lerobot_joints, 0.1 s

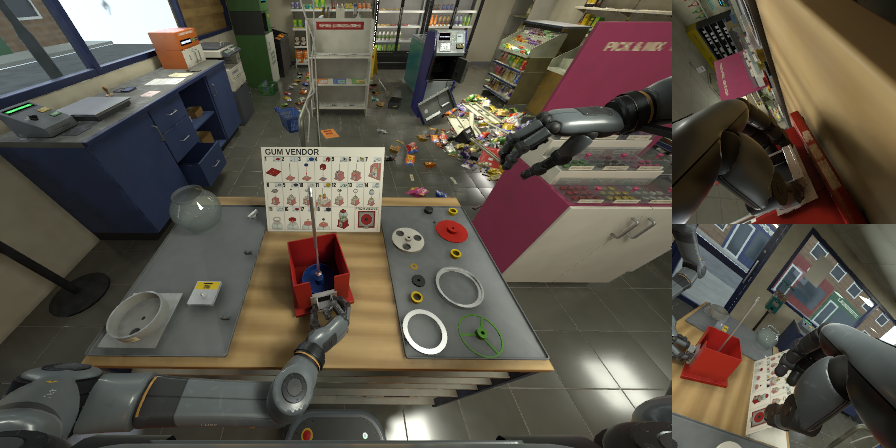R joints 32 65 15 88 122 -102 -48, 518 -360 392, 9 39 -92, 18 90 40, 33, tips 17 22 124, 26 71 125, 6 71 125, -13 40 67. L joints 20 48 -91 118 -62 -62 26, 387 26 51, 91 24 -34, -25 97 1, 36, tips 16 -20 124, 26 -72 125, 6 -73 124, -14 -43 57. Torso joints 753. Base. Head 0 46. Camera 131 0 629, 70 0 -72, 0 -100 0
{"right_j1.pos": 31.6, "right_j2.pos": 65.4, "right_j3.pos": 15.1, "right_j4.pos": 87.7, "right_j5.pos": 122.3, "right_j6.pos": -102.0, "right_j7.pos": -47.9, "right_grip.pos": 34, "right_thumb_x.pos": 16.7, "right_thumb_y.pos": 22.0, "right_thumb_z.pos": 123.9, "right_index_x.pos": 25.7, "right_index_y.pos": 71.3, "right_index_z.pos": 125.0, "right_middle_x.pos": 5.6, "right_middle_y.pos": 70.8, "right_middle_z.pos": 124.9, "right_ring_x.pos": -13.1, "right_ring_y.pos": 39.8, "right_ring_z.pos": 67.0, "left_j1.pos": 20.4, "left_j2.pos": 48.2, "left_j3.pos": -90.5, "left_j4.pos": 118.4, "left_j5.pos": -61.6, "left_j6.pos": -62.2, "left_j7.pos": 26.3, "left_grip.pos": 38, "left_thumb_x.pos": 16.5, "left_thumb_y.pos": -19.6, "left_thumb_z.pos": 123.6, "left_index_x.pos": 25.8, "left_index_y.pos": -72.1, "left_index_z.pos": 125.0, "left_middle_x.pos": 5.6, "left_middle_y.pos": -72.6, "left_middle_z.pos": 124.0, "left_ring_x.pos": -13.5, "left_ring_y.pos": -42.7, "left_ring_z.pos": 56.6, "t1.pos": 753.1, "forward.pos": 0.0, "left.pos": 0.0, "turn_left.pos": 0.0, "pan.pos": 0.0, "tilt.pos": 45.9}

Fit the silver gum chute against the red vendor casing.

{"right_j1.pos": 31.5, "right_j2.pos": 65.4, "right_j3.pos": 15.1, "right_j4.pos": 87.7, "right_j5.pos": 122.3, "right_j6.pos": -102.0, "right_j7.pos": -48.0, "right_grip.pos": 34, "right_thumb_x.pos": 16.5, "right_thumb_y.pos": 21.5, "right_thumb_z.pos": 123.6, "right_index_x.pos": 25.9, "right_index_y.pos": 71.8, "right_index_z.pos": 124.8, "right_middle_x.pos": 5.6, "right_middle_y.pos": 70.6, "right_middle_z.pos": 124.8, "right_ring_x.pos": -13.1, "right_ring_y.pos": 39.8, "right_ring_z.pos": 67.5, "left_j1.pos": 20.5, "left_j2.pos": 48.1, "left_j3.pos": -90.6, "left_j4.pos": 118.2, "left_j5.pos": -61.5, "left_j6.pos": -62.3, "left_j7.pos": 26.3, "left_grip.pos": 22, "left_thumb_x.pos": 18.8, "left_thumb_y.pos": -40.2, "left_thumb_z.pos": 118.6, "left_index_x.pos": 24.8, "left_index_y.pos": -59.7, "left_index_z.pos": 122.4, "left_middle_x.pos": 5.6, "left_middle_y.pos": -64.2, "left_middle_z.pos": 121.6, "left_ring_x.pos": -13.4, "left_ring_y.pos": -42.6, "left_ring_z.pos": 56.7, "t1.pos": 753.1, "forward.pos": 0.0, "left.pos": 0.0, "turn_left.pos": 0.0, "pan.pos": 0.0, "tilt.pos": 45.9}
